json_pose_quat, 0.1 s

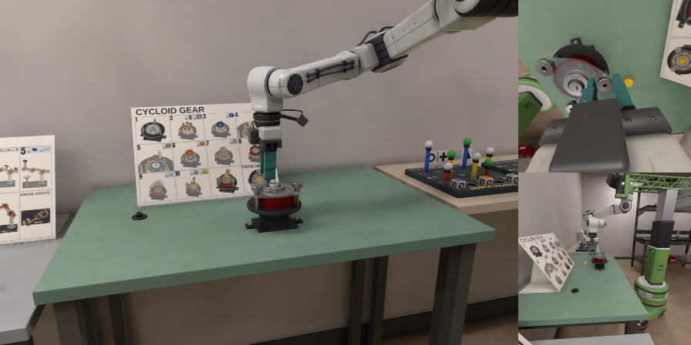R 646 316 119, 0 0 -100, 100 -2 0, 33. Base. Camera -262 557 389, 93 -22 -28, -24 -97 -1
{"arm": {"position": [0.646, 0.316, 0.119], "rotation": [0.002, 0.715, 0.700, 0.001], "gripper": 0.033}, "base": [0.000, 0.000, 0.000]}

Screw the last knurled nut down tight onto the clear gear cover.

{"arm": {"position": [0.647, 0.315, 0.119], "rotation": [0.002, 0.537, 0.844, -0.001]}}
